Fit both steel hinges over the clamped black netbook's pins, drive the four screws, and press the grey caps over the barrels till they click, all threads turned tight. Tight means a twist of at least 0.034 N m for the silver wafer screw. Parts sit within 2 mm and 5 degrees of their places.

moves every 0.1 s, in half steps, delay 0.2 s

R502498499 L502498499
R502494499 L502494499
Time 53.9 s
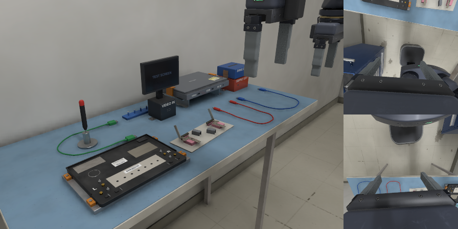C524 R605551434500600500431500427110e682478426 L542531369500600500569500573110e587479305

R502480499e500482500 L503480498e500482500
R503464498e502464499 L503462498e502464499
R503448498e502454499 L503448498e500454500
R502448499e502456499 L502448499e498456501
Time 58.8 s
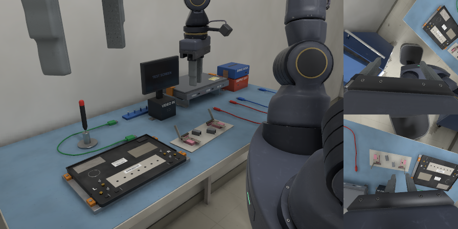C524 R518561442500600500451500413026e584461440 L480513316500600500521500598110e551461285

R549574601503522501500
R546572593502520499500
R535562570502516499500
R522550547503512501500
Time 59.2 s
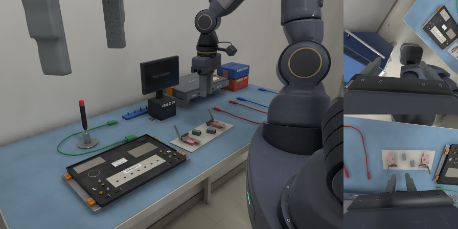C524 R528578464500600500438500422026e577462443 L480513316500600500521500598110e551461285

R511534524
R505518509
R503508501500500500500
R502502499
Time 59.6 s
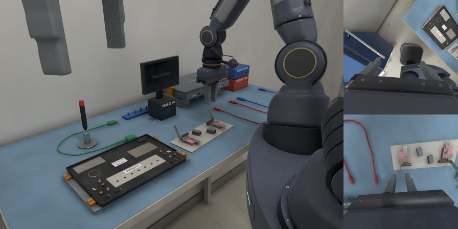C524 R534589475500600500431500428026e568465448 L480513317500600500521500598110e551461285

L502500499
hold
hold
hold
hold
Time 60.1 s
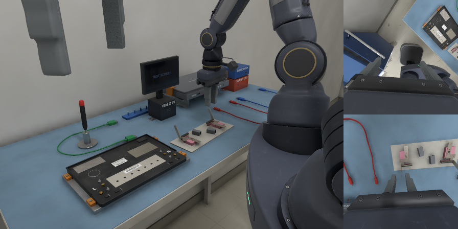C524 R534590476500600500431500428026e567466449 L480513316500600500521500598110e551461285

R503496498
hold
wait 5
R502504499
R502510499
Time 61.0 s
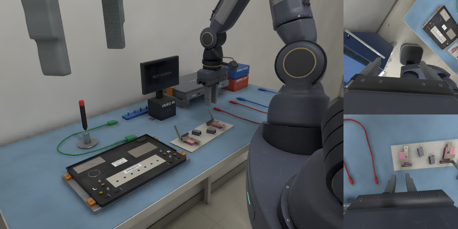C524 R534590476500600500431500428026e567465449 L480513316500600500521500598110e551461285

R503516498
R503522498
R502526499
R502528499
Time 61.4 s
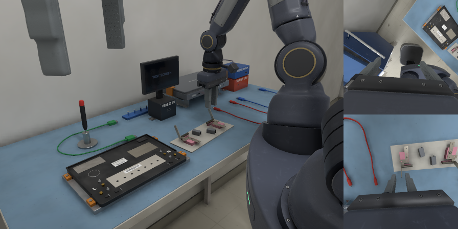C524 R534593475500600500431500428026e565466450 L480513316500600500521500598110e551461285

R502528499
R503526498
R502518499
R502512499
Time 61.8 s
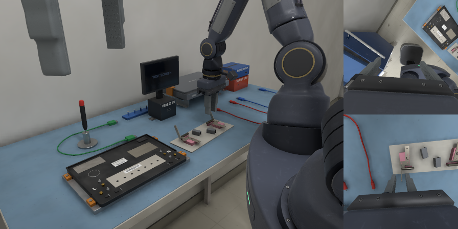C524 R534599475500600500431500428026e560469453 L480513316500600500521500598110e551461285

hold
hold
hold
R502498499500500500474
hold
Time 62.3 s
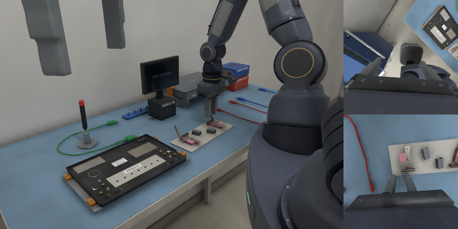C524 R534601475500600500431500428026e558471455 L480513316500600500521500598110e551461285

hold
hold
hold
hold
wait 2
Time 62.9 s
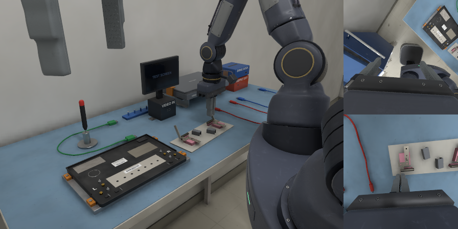C524 R534601475500600500431500428002e558471455 L480513316500600500521500598110e551461285

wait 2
R502488499
R502472499
R502442499
R500420496500498500500
R489422488500490500500
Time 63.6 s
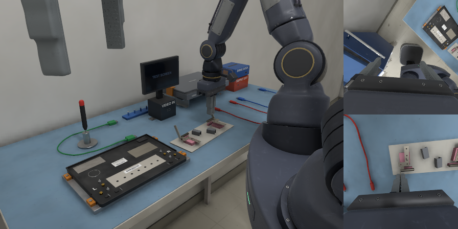C524 R534598476500600500431500428002e560469453 L480513317500600500521500598110e551461285

R473442474500478500500
R439468445500454500500
R406488416500432500500
R386500390500414500500
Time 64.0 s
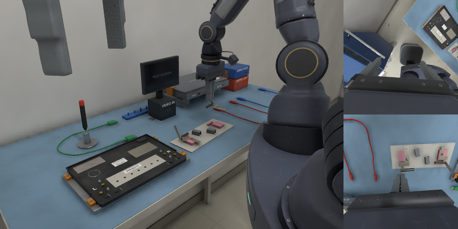C524 R531584473500600500437500422002e571464446 L480513316500600500521500598110e551461285

R382500374500404500500
R389498366498402501500
R395498364498404501500
R404500364498404501500
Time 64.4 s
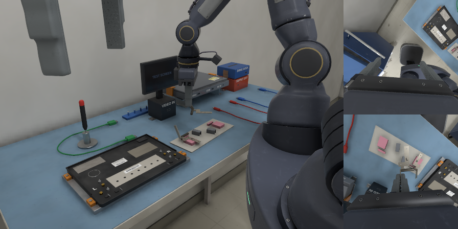C524 R509582452501600501490501400002e560465445 L480513316500600500521500598110e551461285

R410500358498402501500
R418500360498402501500
R428500366498404501500
R433498368500402500500
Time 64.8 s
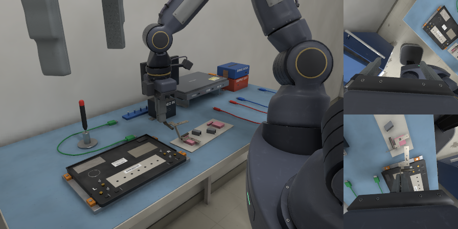C524 R488582422500600500558500418002e542470439 L480513316500600500521500598110e551461285

R442498374500406500500
R448498380498404501500
R453500389498404501500
R456500399498406501500
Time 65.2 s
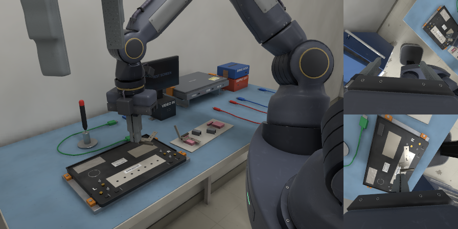C524 R474582395501600501597499475002e526478431 L480513316500600500521500598110e551461285

R458502407498408501500 L503498501
R466508429498424501500
R476520449499442503500
R487538473499464503500
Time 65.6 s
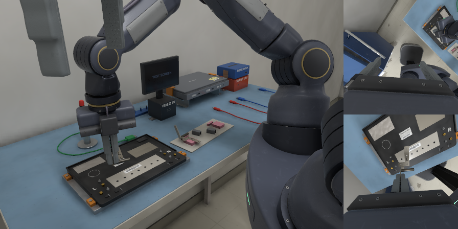C524 R464583372501600500591499542002e514488421 L480513316500600500521500598110e551461285

R495552487500482500500
R499544498
R501526502
R504510502
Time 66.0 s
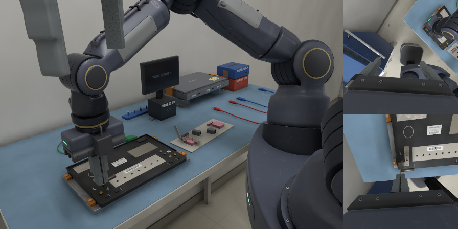C524 R461590365501600500574499567002e507496416 L480513316500600500521500598110e551461285

hold
R501498502
hold
hold
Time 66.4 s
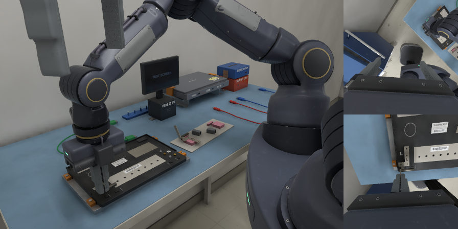C524 R461594365501600500574499567002e506497416 L480513316500600500521500598110e551461285

hold
R504498502
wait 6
R505504504498500501500
R507508505
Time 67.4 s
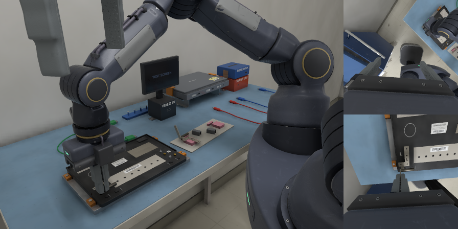C524 R461594365501600500574499567002e506497416 L480513316500600500521500598110e551461285

R507510505497500499500
R505510504497502499500
R504512502
R504510502
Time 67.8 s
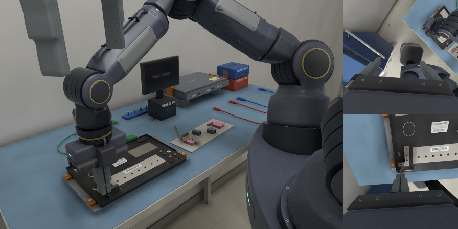C524 R462596366501600499574500567002e506498417 L480513316500600500521500598110e551461285

R503506501
R503502501
hold
hold
R503502501499500498523
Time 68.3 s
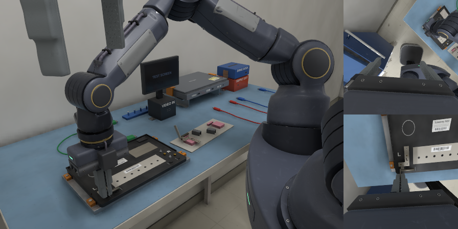C524 R462598366501600499575500567002e506498417 L480513316500600500521500598110e551461285

hold
hold
hold
hold
hold
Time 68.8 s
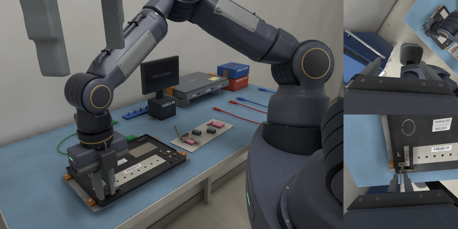C524 R462598366501600498575500567023e506499417 L480513316500600500521500598110e551461285

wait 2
R501490502
R501478502
R503458501
R504446502499502503500
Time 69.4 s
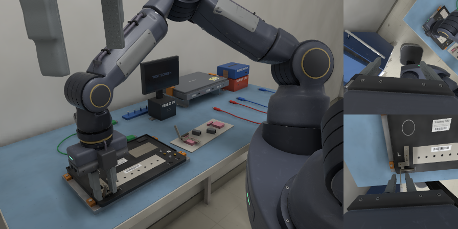C524 R462597366501600498575500567025e506499417 L480513316500600500521500598110e551461285

R510452513500514500500
R516468528500530500500
R527484551502556499500
R538494570502580499500
